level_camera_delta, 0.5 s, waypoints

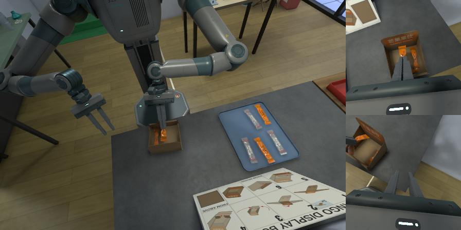R -367 611 315, 28 86 -42, -83 0 -56, 30. L -117 649 344, 1 82 -57, -100 0 -2, 2. Base. Camera 763, -9 85 52, 99 11 0

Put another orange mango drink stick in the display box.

R500500500 L476500496499490499498 B500500500
